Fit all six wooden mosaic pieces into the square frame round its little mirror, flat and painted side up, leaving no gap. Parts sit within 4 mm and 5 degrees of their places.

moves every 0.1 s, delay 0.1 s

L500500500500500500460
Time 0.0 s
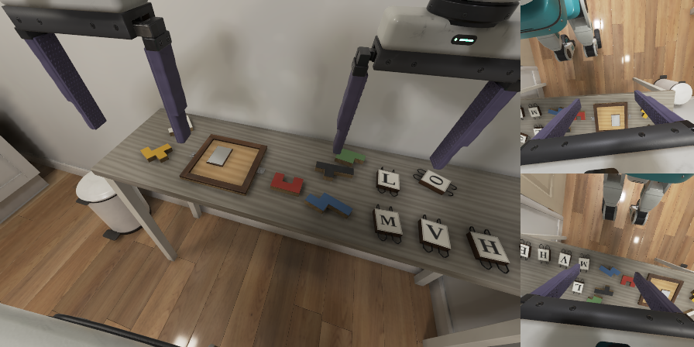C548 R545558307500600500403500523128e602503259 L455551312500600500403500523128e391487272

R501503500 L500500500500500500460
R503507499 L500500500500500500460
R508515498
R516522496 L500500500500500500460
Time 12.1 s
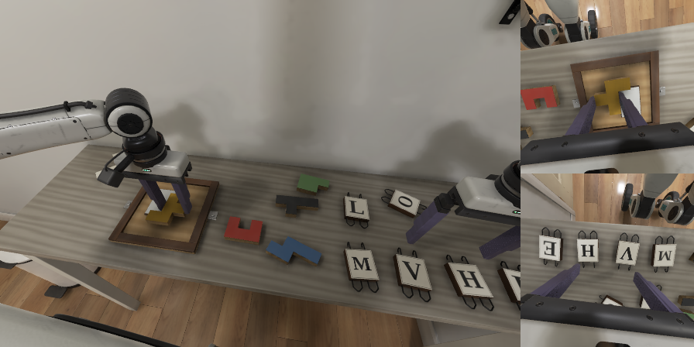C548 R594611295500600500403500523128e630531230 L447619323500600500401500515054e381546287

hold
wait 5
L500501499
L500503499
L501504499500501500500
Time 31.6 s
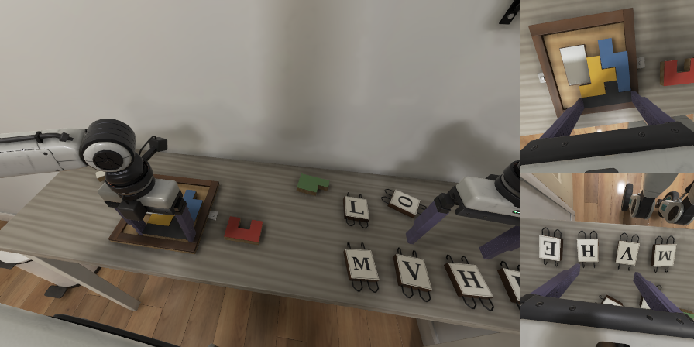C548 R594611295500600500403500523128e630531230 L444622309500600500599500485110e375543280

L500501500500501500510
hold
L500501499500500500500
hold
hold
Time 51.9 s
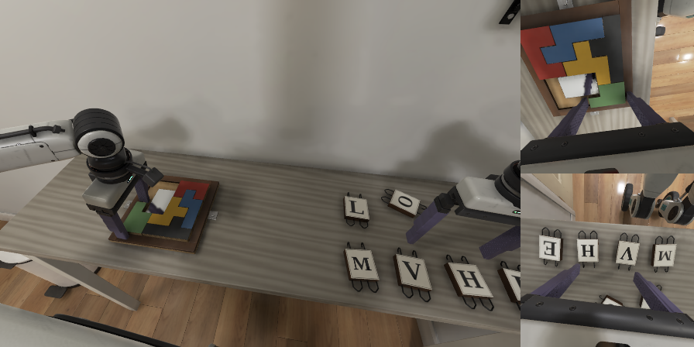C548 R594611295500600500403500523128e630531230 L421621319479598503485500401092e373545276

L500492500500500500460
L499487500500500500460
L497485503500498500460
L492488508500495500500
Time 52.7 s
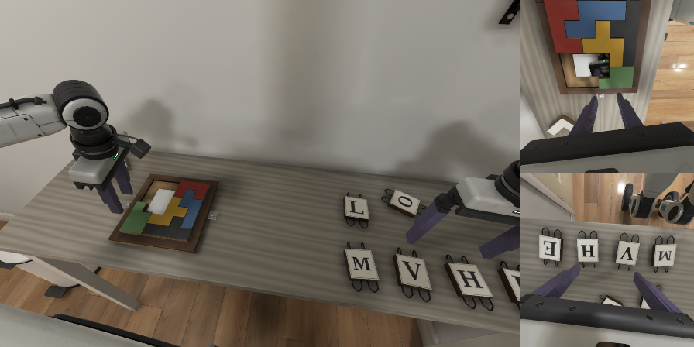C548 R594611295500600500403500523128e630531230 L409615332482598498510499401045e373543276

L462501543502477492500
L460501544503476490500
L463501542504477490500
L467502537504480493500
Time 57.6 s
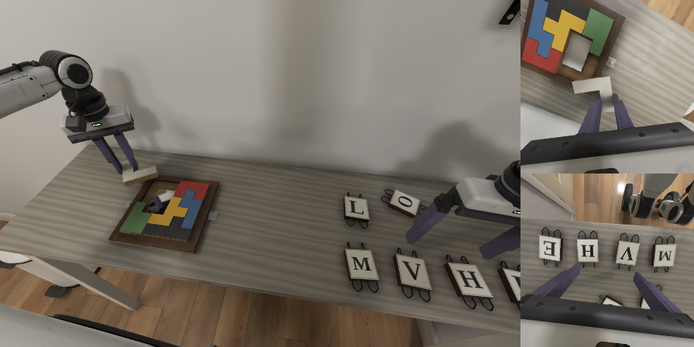C548 R594611295500600500403500523128e630531230 L411613352500600500402500481026e379544284

L519500495500542499500
L519500496500542500500
L519500496500542500500
L518500495500542500500e503498504
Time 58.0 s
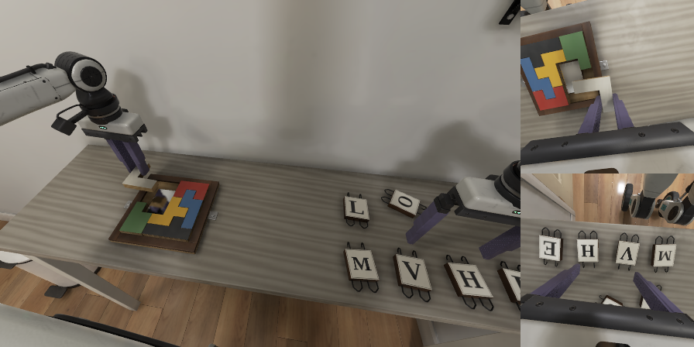C548 R594611295500600500403500523128e630531230 L419614350500600500410500543026e380545286

L518500495500542500500e503497504
L519499496500542500500e505499506
L519499495500542500500e504501504
L518500495500541500500e504501504
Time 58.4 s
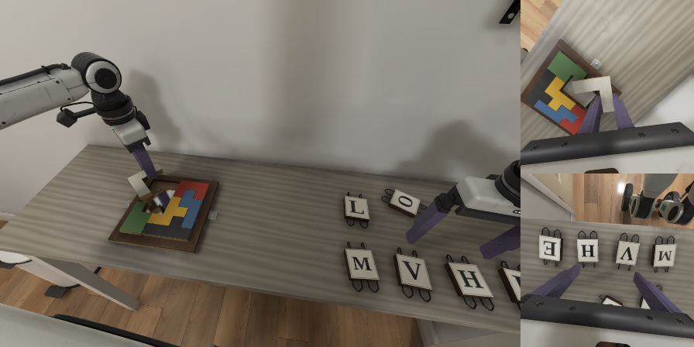C548 R594611295500600500403500523128e630531230 L427613348500600500453500588026e382545288

L518500495500540499500e505501505
L517500496500537499500e505501505
L514501497500533500500e504501504
L510504498500524500500e504502504
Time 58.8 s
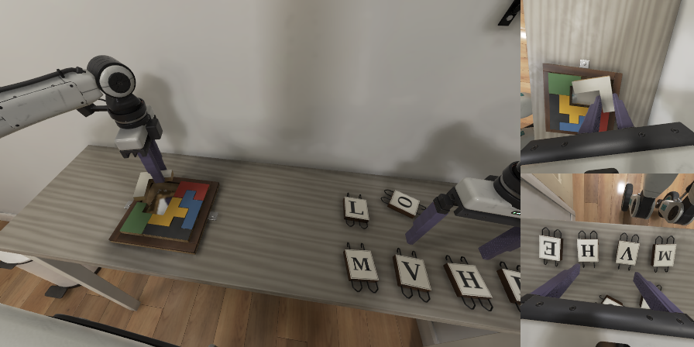C548 R594611295500600500403500523128e630531230 L433614346500600500500500600026e384545290

L507506498500516500500e502501502
L504507499500508500500
L501505500
L500503500500501500500
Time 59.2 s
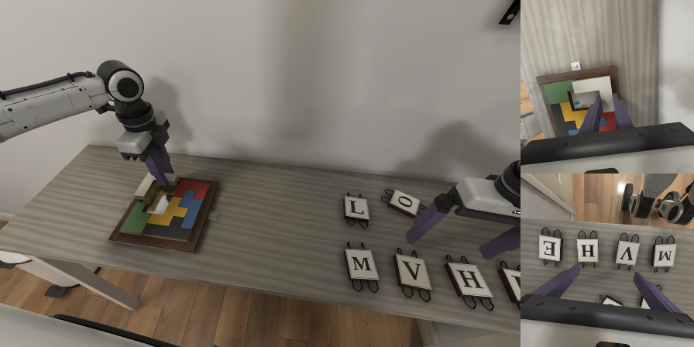C548 R594611295500600500403500523128e630531230 L435616346500600500515500599026e385546290

hold
hold
hold
L499502500
L499504500
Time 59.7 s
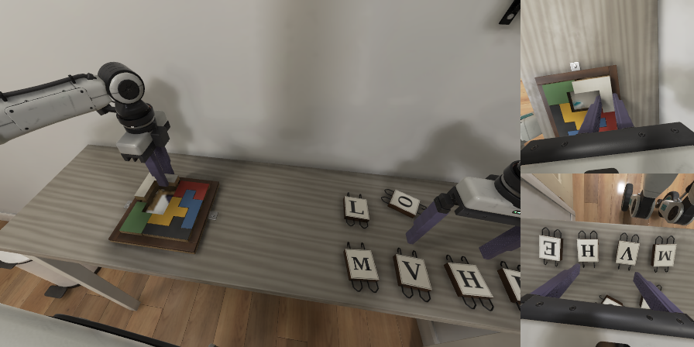C548 R594611295500600500403500523128e630531230 L435617346500600500515500599026e384546290

L499506500
L500506499
L500506499
L500505500
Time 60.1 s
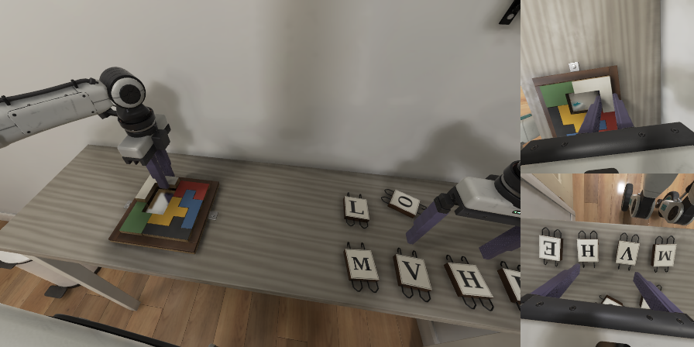C548 R594611295500600500403500523128e630531230 L435619346500600500515500599026e384547290

L500505500
L500505500
L500506500
L500506500
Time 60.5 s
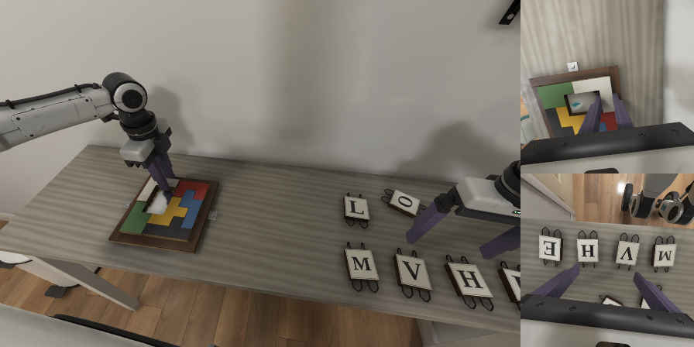C548 R594611295500600500403500523128e630531230 L435622346500600500515500599026e385548290

hold
L500500500
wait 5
L500500500500500500510
hold
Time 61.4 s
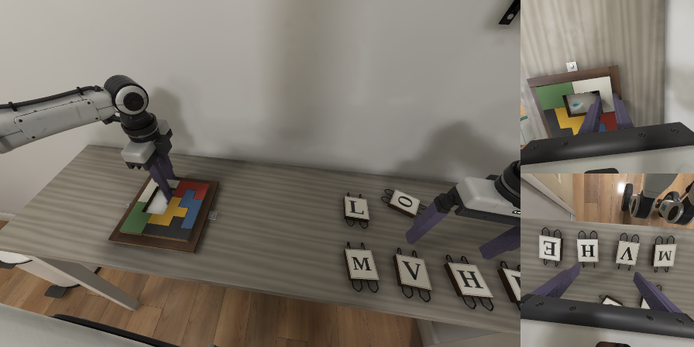C548 R594611295500600500403500523128e630531230 L435622346500600500515500599026e385548290

hold
hold
hold
L499496500
L499491500500500500540
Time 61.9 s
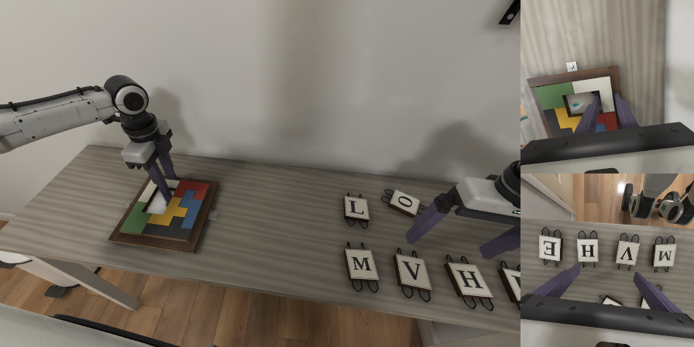C548 R594611295500600500403500523128e630531230 L435621346500600500515500599047e385548290

L500483500500500500540
L500477500500500500523
L497475498
L492476496
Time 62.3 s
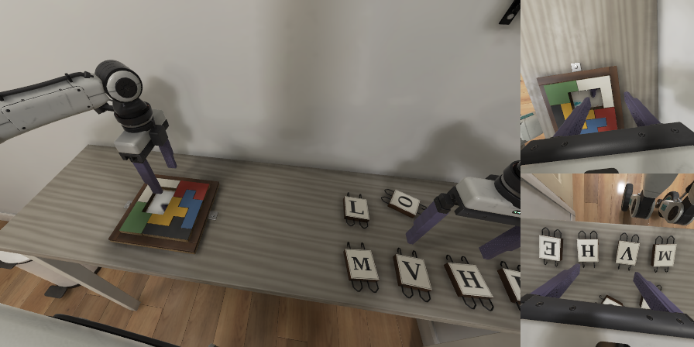C548 R594611295500600500403500523128e630531230 L434613345500600500515500599080e383545290

L482482492
L472490486
L461496480
L452499475
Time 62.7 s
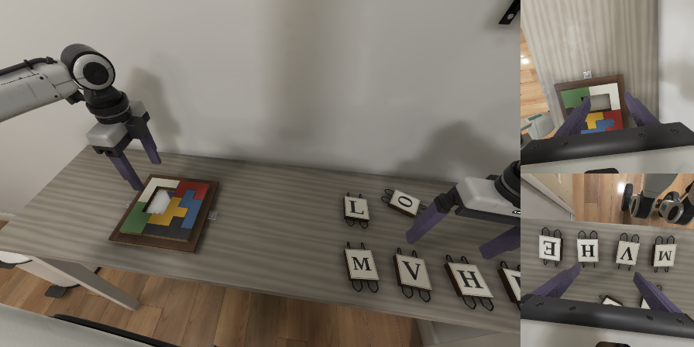C548 R594611295500600500403500523128e630531230 L420607338500600500515500599080e376542281

L447500473
L446500472
L448500473
L451500475
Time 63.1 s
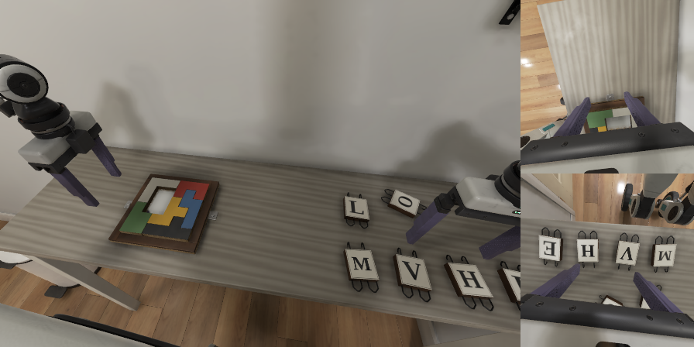C548 R594611295500600500403500523128e630531230 L400607328500600500515500599080e365538261

L459500479
L468500484
L480500490
L490500495
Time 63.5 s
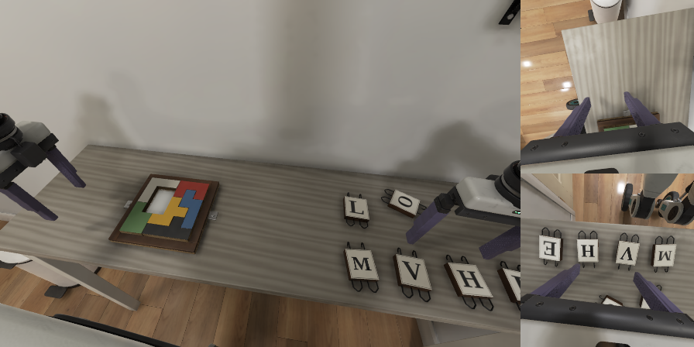C548 R594611295500600500403500523128e630531230 L385607321501600500515500599080e362534249

hold
L499500500
hold
hold
hold
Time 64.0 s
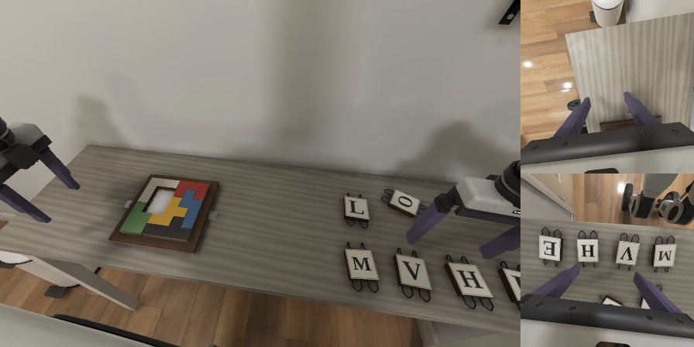C548 R594611295500600500403500523128e630531230 L384607320500600500515500599080e362534249

hold
hold
L501500501
hold
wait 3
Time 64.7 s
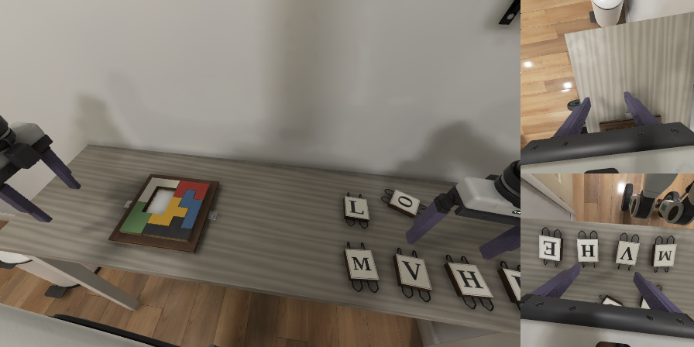C548 R594611295500600500403500523128e630531230 L385607321500600500515500599080e362534249

hold
hold
hold
hold
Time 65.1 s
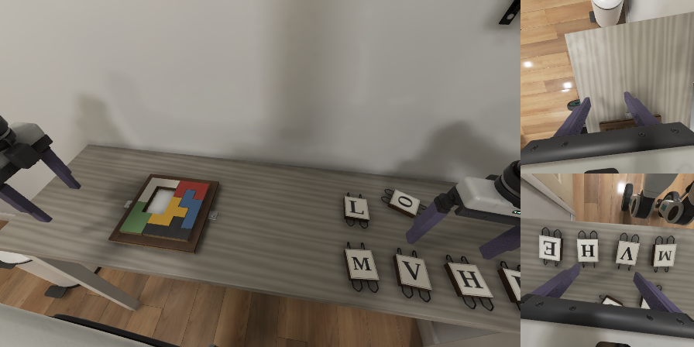C548 R594611295500600500403500523128e630531230 L385607321500600500515500599080e362534249

hold
hold
hold
hold
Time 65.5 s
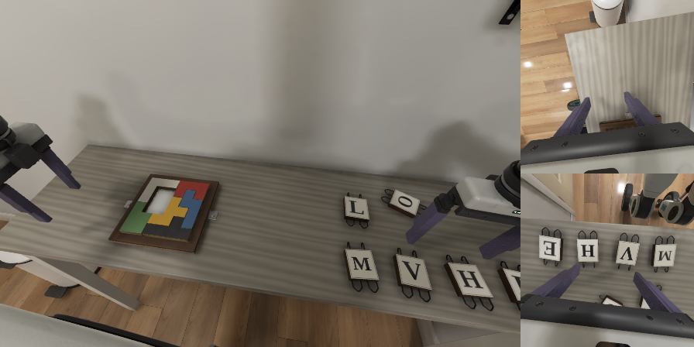C548 R594611295500600500403500523128e630531230 L385607321500600500515500599080e362534249

done
